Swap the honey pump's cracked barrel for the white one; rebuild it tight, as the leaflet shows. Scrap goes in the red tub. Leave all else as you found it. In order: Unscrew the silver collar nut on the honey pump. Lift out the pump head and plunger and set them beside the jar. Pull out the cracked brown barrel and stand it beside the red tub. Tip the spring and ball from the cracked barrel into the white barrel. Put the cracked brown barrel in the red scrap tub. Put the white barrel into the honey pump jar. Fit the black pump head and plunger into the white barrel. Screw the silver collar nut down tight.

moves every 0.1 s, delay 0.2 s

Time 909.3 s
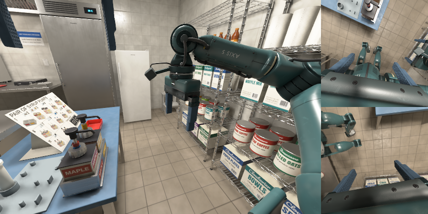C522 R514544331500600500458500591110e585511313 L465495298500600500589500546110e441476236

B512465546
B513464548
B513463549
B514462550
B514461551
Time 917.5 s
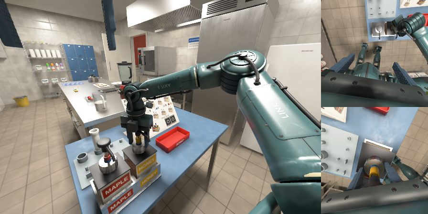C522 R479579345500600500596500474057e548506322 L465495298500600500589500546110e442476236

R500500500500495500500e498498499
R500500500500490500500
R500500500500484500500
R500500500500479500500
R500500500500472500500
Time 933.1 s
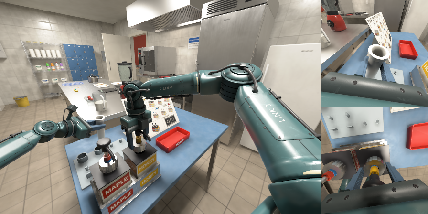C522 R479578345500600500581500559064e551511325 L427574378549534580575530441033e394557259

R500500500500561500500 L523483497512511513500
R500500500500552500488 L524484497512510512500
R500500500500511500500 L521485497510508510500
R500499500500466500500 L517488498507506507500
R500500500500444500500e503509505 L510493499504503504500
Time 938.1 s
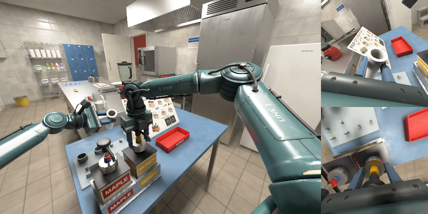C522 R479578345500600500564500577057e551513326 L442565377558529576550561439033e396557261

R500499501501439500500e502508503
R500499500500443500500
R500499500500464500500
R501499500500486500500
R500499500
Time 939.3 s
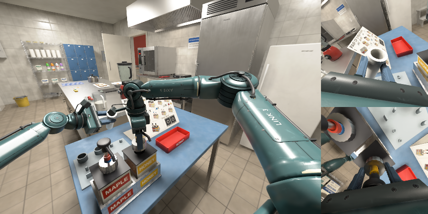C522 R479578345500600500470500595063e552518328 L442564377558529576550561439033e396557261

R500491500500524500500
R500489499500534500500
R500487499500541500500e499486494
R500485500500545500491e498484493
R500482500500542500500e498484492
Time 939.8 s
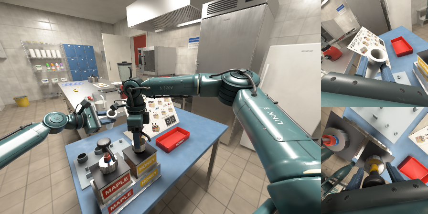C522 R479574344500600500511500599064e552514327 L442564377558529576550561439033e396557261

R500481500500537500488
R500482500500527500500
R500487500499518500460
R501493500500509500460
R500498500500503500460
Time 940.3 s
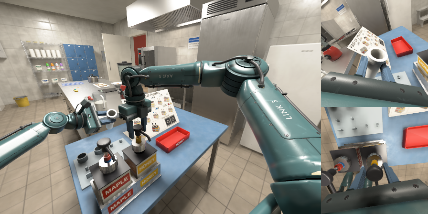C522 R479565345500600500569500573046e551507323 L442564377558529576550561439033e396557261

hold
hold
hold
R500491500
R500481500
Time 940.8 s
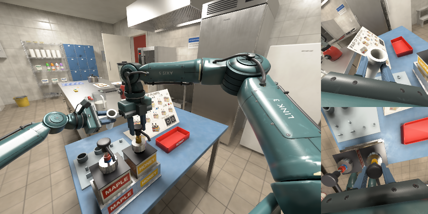C522 R479564345500600500573500569038e551507323 L442564377558529576550561439033e396557261

R500471499
R501466499
R500463500
R500465500
R500471500
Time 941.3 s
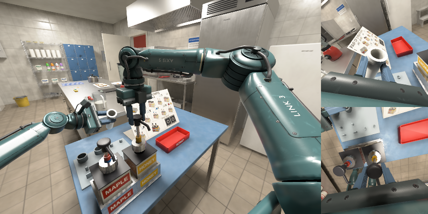C522 R479549345500600500573500569038e549502320 L442564377558529576550561439033e396557261

R500478500
R500488500
hold
hold
hold
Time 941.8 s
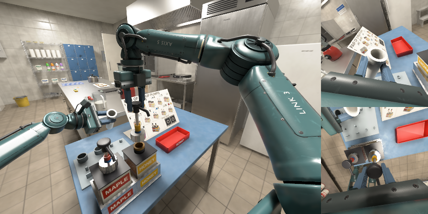C522 R479540345500600500573500569038e548500318 L442564377558529576550561439033e396557261

R507496507
R515493515
R525495524e513501501
R530503528e516504503
R529521528
R525541524
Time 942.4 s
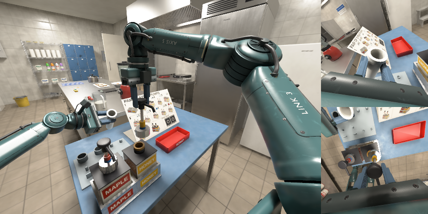C522 R485538350500600500573500569038e551500319 L442564377558529576550561439033e396557261

R519553519
R514556514
R511558511 L500499500
R509558509e510520508
R507554507
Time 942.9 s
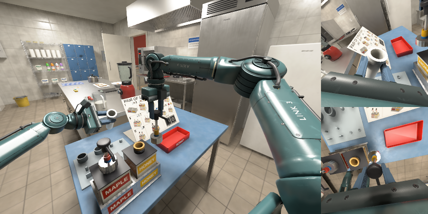C522 R497562362500600500572500569038e562513325 L442564377558529576550561439033e396557261

R504547504
R502535502
R500523500
R499514499
R500509500
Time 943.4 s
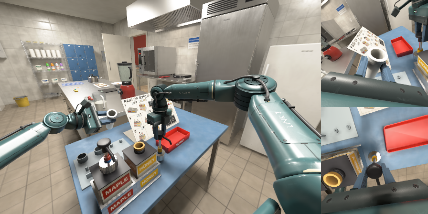C522 R500587365500600500572500569038e564521328 L442565377558529576550561439033e396557261

R500505500
hold
hold
R501502500
R501502500500500500518
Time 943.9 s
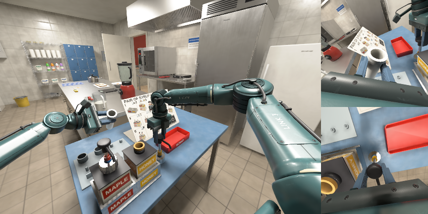C522 R500590365500600500572500569038e564522328 L442564377558529576550561439033e397557261

R501501500
R500498500
R500487500
R499476499
R497466497
R493463493500500500504
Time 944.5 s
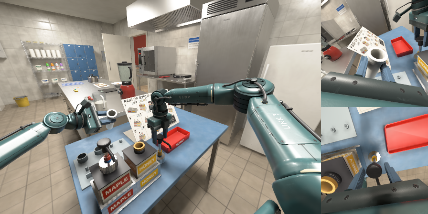C522 R500589365500600500572500569056e564522328 L442565377558529576550561439033e396557261

R481472482500501500500e488483495
R470486470e482484496
R463492463500501499500
R462492463499501500504
R470491471499501500500
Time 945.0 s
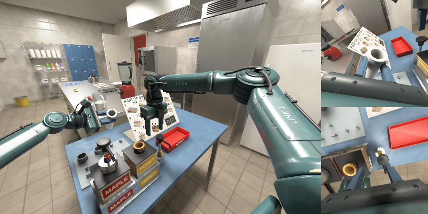C522 R492574358500600501573500568060e560514326 L442564377558529576550561439033e396557261

R480492480
R491495491
R497499497
hold
hold
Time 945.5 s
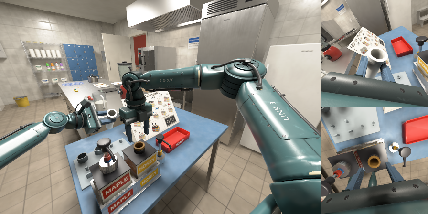C522 R479570345500600500574500567064e551510325 L442564377558529576550561439033e396557261

R500507500500500500497
R500514500500500500492
R501519501
R500520501500500500497
R500519500
R500515500
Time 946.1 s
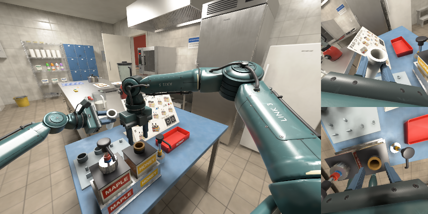C522 R479575345500600500574500567056e551512326 L442564377558529576550561439033e396557261

R500508500
hold
hold
R500500500500500500460
R500500500500500500460
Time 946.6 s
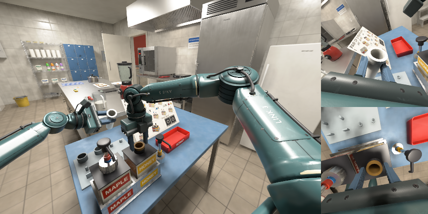C522 R479581345500600500574500567053e550514327 L442564377558529576550561439033e396557261

R500500500500500500460
R500499500500500500490
R500499500500500500490
R500500500500500501490
hold
hold
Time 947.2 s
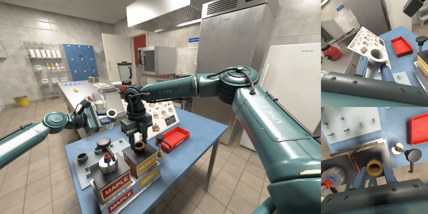C522 R479581345500600500574500567044e551514327 L442564377558529576550561439033e396557261

hold
hold
R500489500
R500478500
R500466500e500484492
R500459500
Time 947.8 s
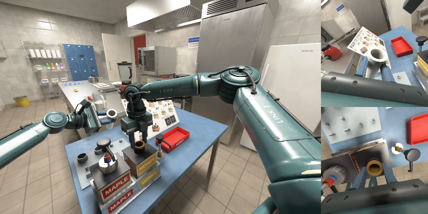C522 R479577345500600500574501567044e551513326 L442564377558529576550561439033e396557261

R500455499
R500456499
R501457500
R500458500
R500466500
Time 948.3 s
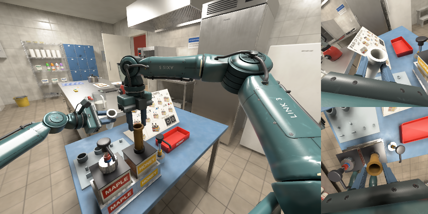C522 R479554345499600500574501567044e550504321 L442564377558529576550561439033e396557261

R500475500
R500487500
hold
hold
hold
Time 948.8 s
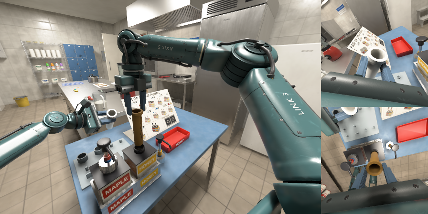C522 R479543345500600500574501567044e548501319 L442564377558529576550561439033e396557261

R510499496501497499500
R521496492501494499500
R535491490500489500500e535497495
R546487492499484500500
R553486501500480500500
R554487513500477500500
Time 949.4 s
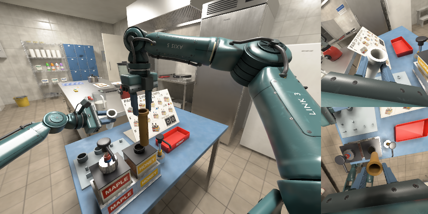C522 R487541342500600501568500574044e557500318 L442564377558529576550561439033e397557261

R548499527500475499500
R539513538500474499500e520518504
R528529541500474499500
R519539539500474499500
R512547535500474499500
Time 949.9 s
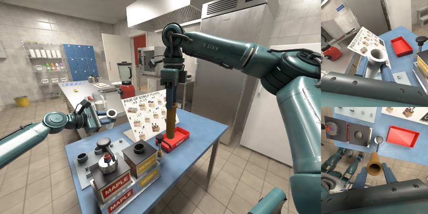C522 R514541353500600500527500596044e577510319 L442564377558529576550561439033e396557261

R507552531500475500500
R504555525500476500500
R502556520500478500500e499520508
R501553513500482500500
R500546507501487500500
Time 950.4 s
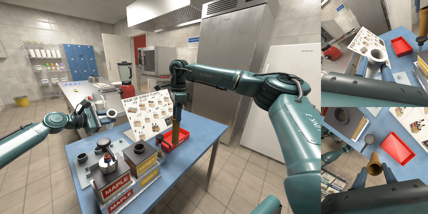C522 R519565368501600500485500599044e578520323 L442564377558529576550561439033e396557261

R499534503501493500500
R500522501
R500514500
R500510500500500500500
R500506500
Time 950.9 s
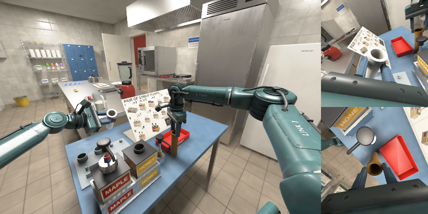C522 R519586372501600500465500594044e578528326 L442564377558529576550561439033e396557261

hold
hold
R500501500499500500520
R500501500499500501500
R499502499498500506500
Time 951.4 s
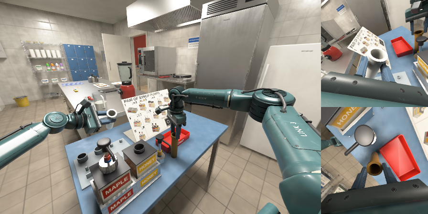C522 R519589372501600500465500594044e578529326 L442564377558529576550561439033e396557261

R499504499496500512500
R499508499493500518500
R498510499491500523500
R497509499491500525500
R497508499491500526500
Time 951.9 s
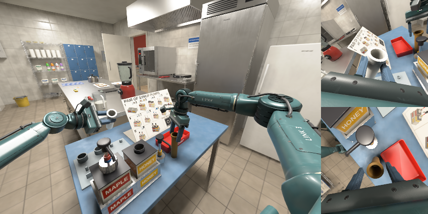C522 R519591372481598492465501594064e582533325 L442564377558529576550561439033e396557261

R497508500491500526500
R498508500491500525497e510518495
R498507499491500525500e506517497
R498506499490500525494
R498506499490500525500
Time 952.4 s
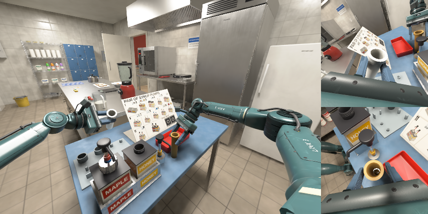C522 R517596371440576478465500594061e590544322 L442564377558529576550561439033e396557261

R498506500491500525500
R499505500493500520497
R499503500495500514460
R499501500498500508460
R500501499499500503460
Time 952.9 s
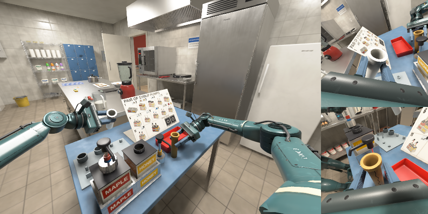C522 R516599371414540468465500594043e589555322 L442564377558529576550561439033e396557261

R499500499500500501465
R500500500
R500500500
hold
hold
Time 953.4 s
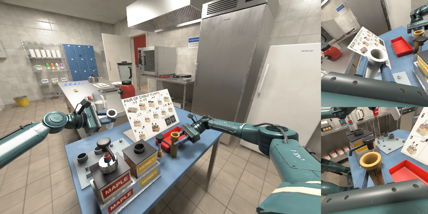C522 R516599371413537468465499594034e589556322 L442564377558529576550561439033e396557261

hold
R500489500 L509495499503503504500
R500476499 L520489499506506508500
R502459496 L532481499511509513500e509490509
R504448492 L538478499515512516500e512489510
R505441487 L540477499518514518500
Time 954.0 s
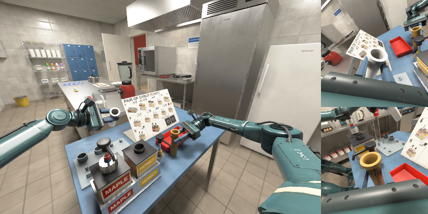C522 R516592371413537468465500594034e591555321 L447561376560529575542568440033e398556262

R504439484 L538478500519514519500
R504439482498500500500 L536479501520514518500
R504439480495500500500 L535478502521514517500
R503440477486500501500e508486491 L535479502521514517500
R500441474477501502500 L536478502522513517500e526490515
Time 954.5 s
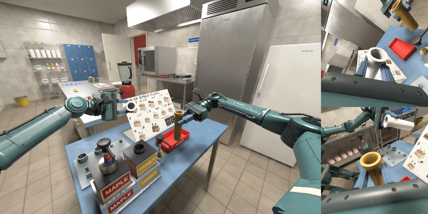C522 R518561363413537468466502594034e600546315 L467550377569526567501593462033e406552269

R498445472471501503500 L538477502523513517500e527486513
R495451471469500502500 L538477501522513516500
R489462468468498502500 L535482495519511513500
R482473466468497501500 L528487489516508510500
R475493468468496500500 L517494484510505506500
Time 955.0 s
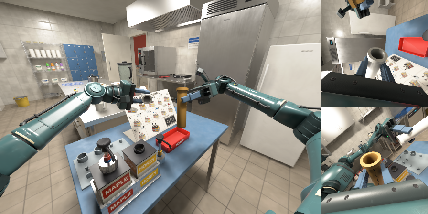C522 R517532349411516457466542584034e603540311 L487538378578524558468595504033e421547277

R469510473469494499500 L507501483504503502500
R466525482469493499500 L501504489
R465531491470492498500
R468529502475492498500 L501500500
R473522511481493498500
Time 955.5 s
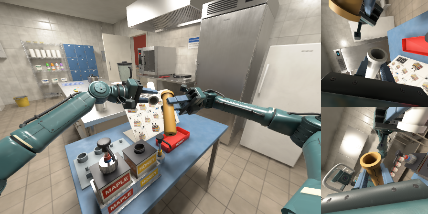C522 R500537335417486446461583539034e601545314 L493536371580523556462591518033e419548276

R483510516489496498500e477502517
R492500516495498499500e485496511
R498497510e493497504
hold
hold
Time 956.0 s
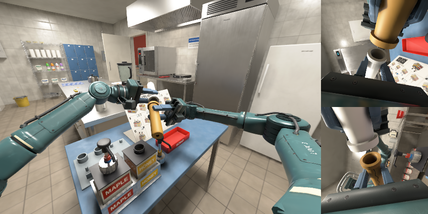C522 R492542341421477443461590519034e591546322 L494536371580523556462591518033e420548276

hold
R499499503 L499500496
R499498506 L498501493
R499498506 L497502492
R500498505 L498502492
L500502493
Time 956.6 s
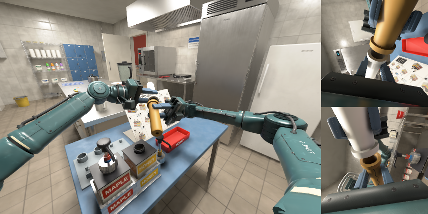C522 R492541343421477443461590519034e589546323 L493536369580523556462591518033e417549275

L500501494
hold
hold
hold
R501497500494499496500 L500502500495499496500
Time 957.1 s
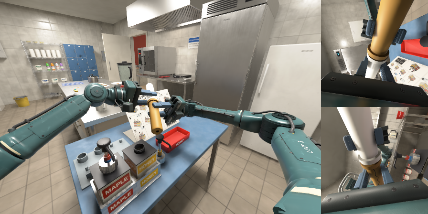C522 R492541344421477443461590519034e588546323 L493537367580523556462591518033e415549274

R501495499489497492500 L499505500489497492500e497498499
R502493499485496489500 L498506501485495490500
R502493499483495488500 L497506500483495489500
R502492500482495487500 L498508499482495488500
R502491501481494487500 L498509499481495487500
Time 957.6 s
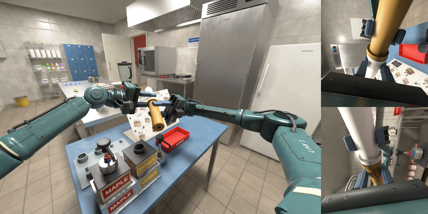C522 R492539344420477444472596502034e589545322 L492539367579523556472596501033e413549273

R502491502480494486500 L499508498480495486500
R501492502480494486500 L499508498480494486500
R500491503480494486500 L500509497480494486500e493498496
R499491503480494486500 L500508496479495486500
R499492504480494486500 L500507496480495486500
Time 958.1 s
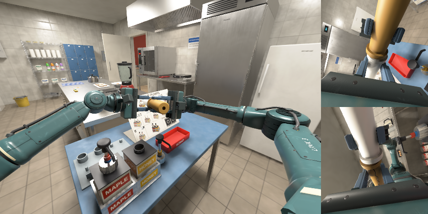C522 R493535344421477444495595469034e589542322 L492543366580523556496595468033e412550273

R499493504480494486500 L501507495481495487500
R499493504482495487500e496492502 L502506495482495488500
R498494504484495488500e495492502 L502505495483495488500
R498495504485496489500e495492502 L502504495485496490500
R498497504487496491500 L501504496487497491500
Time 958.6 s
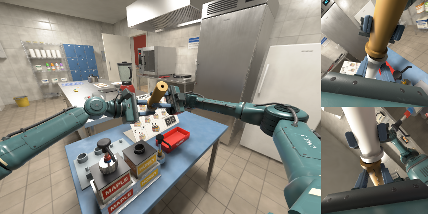C522 R492531347421477444524573436034e587538323 L492548363580523556524572435033e408550271

R499497503492498495500 L501501497493498495500
L500501499498499498500
L500500500
L500500500500500500500
hold
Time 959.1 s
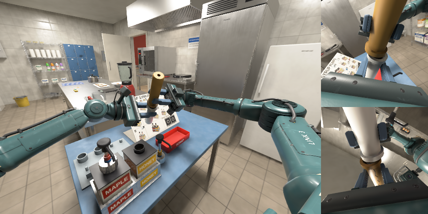C522 R492529348420477444534560427034e586537324 L493549362580523556535559427033e407549270

hold
L501496501
L501493501
R500500499500500499500
L500498500
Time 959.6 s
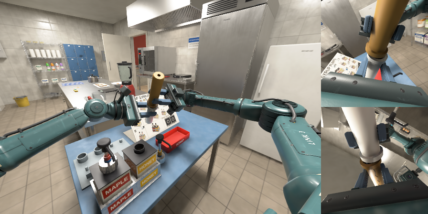C522 R492529348420477444534560427034e586537324 L493547362580523556534559427033e408548270

hold
hold
R501498499 L499501502e500497500
R501497498 L499502503e502498502
Le501502500
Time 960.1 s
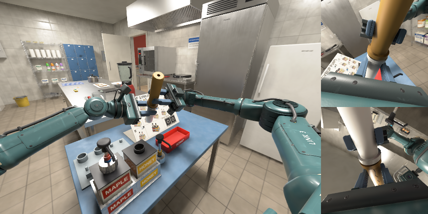C522 R492529348420477444534559427034e586536323 L493547362580523556534559427033e408548270

hold
hold
hold
R501491494 L498508506
R504484488501500500500 L495515512
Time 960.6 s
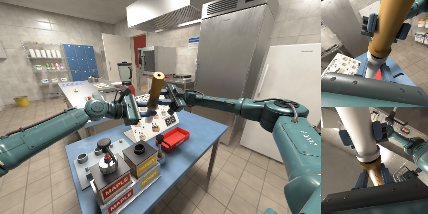C522 R492529348420477444534559427034e587536323 L493548363580523556534559427033e408548271

R507488492506502502500 L486522519
R508498501513503504500 L474524523
R508513513520504505500 L460525522
R507525523526504505500 L452523516499500500500e499513497
R506529526529503505500 L448521506495501498500e492506495
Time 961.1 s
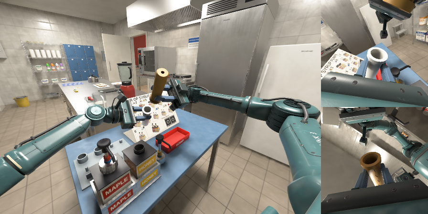C522 R495526346419482444530570435034e590535321 L484558371580523556534559427033e412556272

R505528525531502504500 L447521498489502496500
R505527523531501502500 L450521487483503495500
R505526522531500500500 L455523479479504494500
R505524520531498498500 L461523470477505494500
R505523519531497496500e486490505 L467522463476505495500e477501485
